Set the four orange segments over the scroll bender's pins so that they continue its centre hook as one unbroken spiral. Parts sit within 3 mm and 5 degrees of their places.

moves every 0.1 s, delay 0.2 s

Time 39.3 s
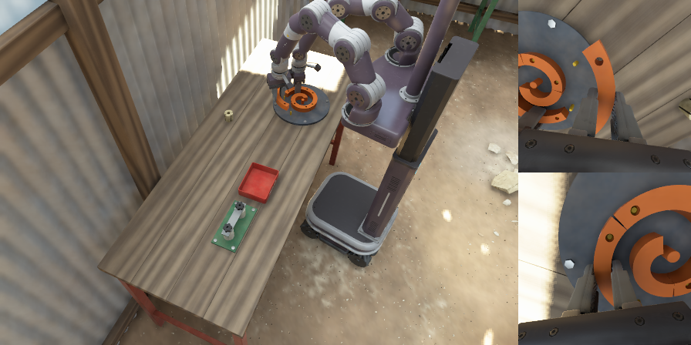C554 R546829606502600503513503401022e577710597 L520805570500600499403499474022e548690544

hold
hold
hold
R502494499
R502486499
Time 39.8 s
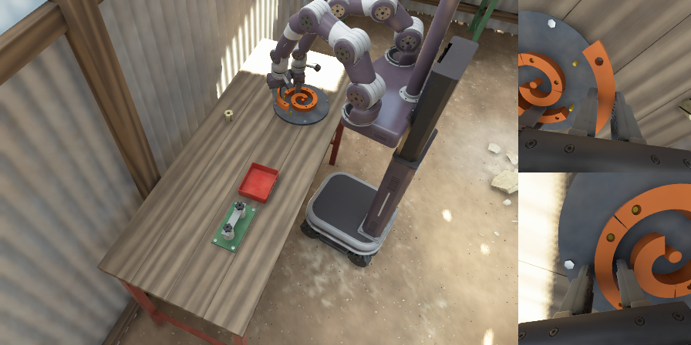C554 R546830607502600503513502401034e577711597 L520806570500600499403500474022e548690544

R501475500
R501464500
R501455503500501500503 L505498504
R502451508499501501500 L510501512
R502460521498500501509 L517508521501500500500
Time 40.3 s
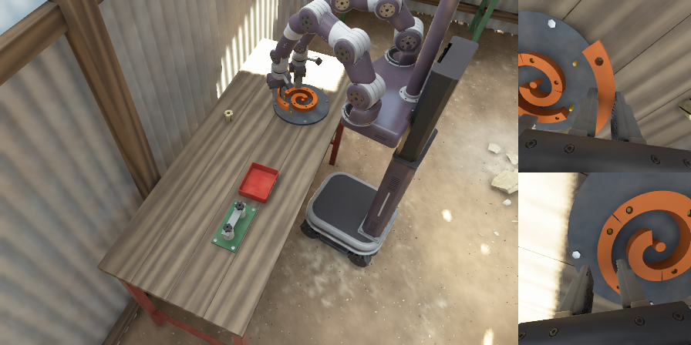C554 R546818606502600503512503401035e580703596 L520806570500600499403500474022e548690544

R502479537498500501500 L522517529
R501494541498500501504 L519523526
R501499533 L510525514
R501499518 L503518503
R501499505 L501507498
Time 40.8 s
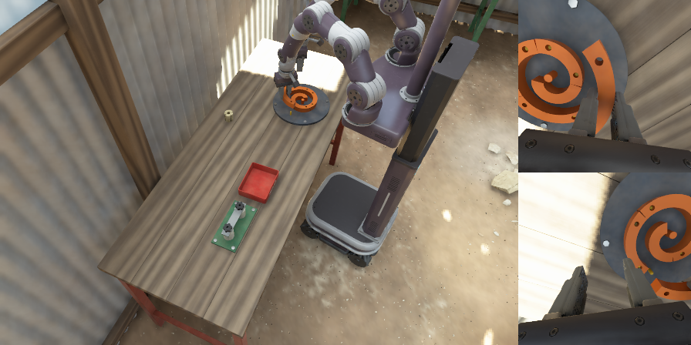C554 R546805621499600499512500401050e586693603 L528814582500600500403500474022e551696553

hold
R501499499 L501498498500499500500
hold
L501498500
hold
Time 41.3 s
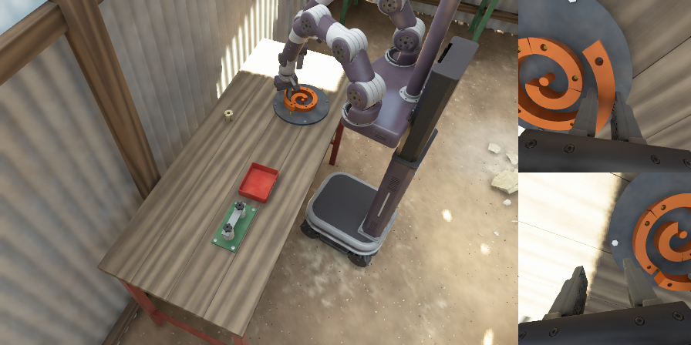C554 R546805624500600500512500401050e587694606 L529818581500600500404500473022e550700554

hold
hold
R501498499
R501498499
hold
hold
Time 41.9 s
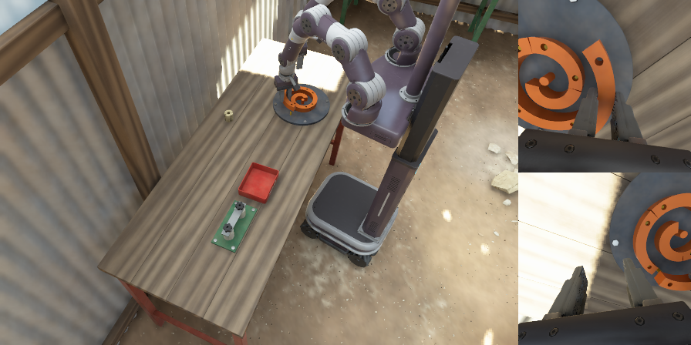C554 R546805624500600500512500401050e587694606 L529818582500600500404500473022e550700555

L500499498
L500501497
L500503497
L500503498
L501503499
L501504500
L501503500
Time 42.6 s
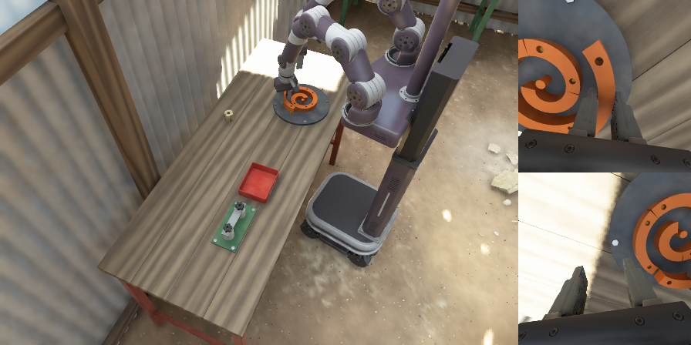C554 R546805624500600500512500401050e587694606 L528820581500600500404500473022e549702555

L501501500
L501503501
L502508500
L501511500
L501510499
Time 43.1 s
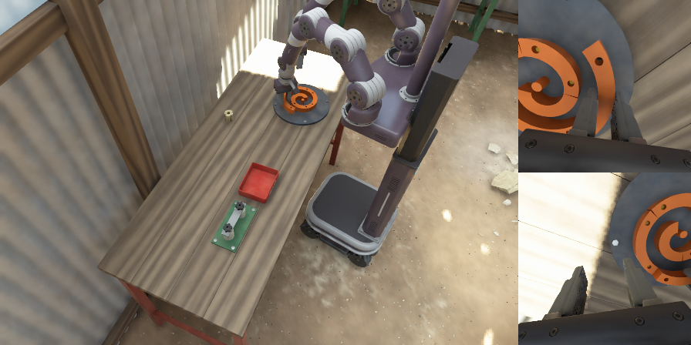C554 R546805624500600500512500401050e587694606 L528823581500600500404500473022e549704556

L501505499
hold
hold
L501500499500500500512
hold
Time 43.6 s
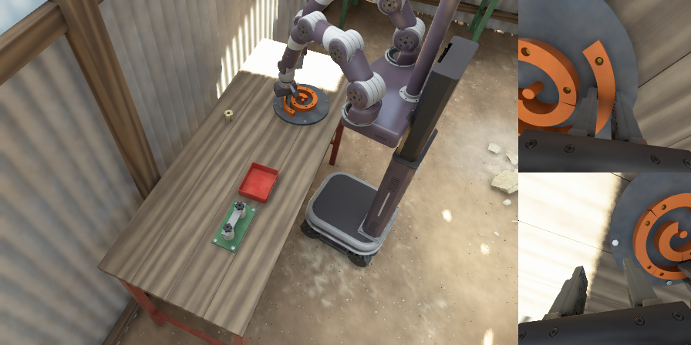C554 R546805624500600500512500401050e587693606 L529828581500600500404500473022e548708557

hold
hold
L500494500
L500484500
L501469500
L501455499
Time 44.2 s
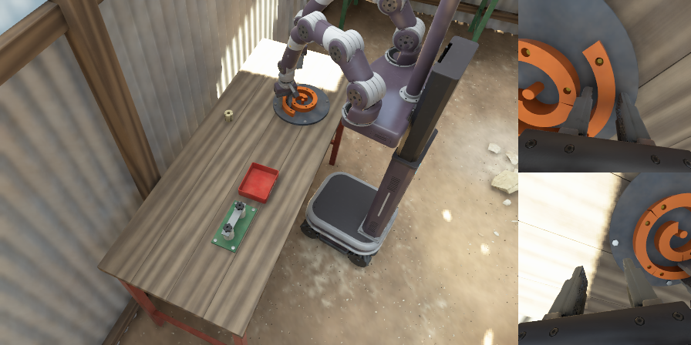C554 R546805624500600500512500401050e587694606 L528827581500600500404500473034e548708557

L500451491500500500516
L498457475
L497470466499500499510
L497484468
L498493477
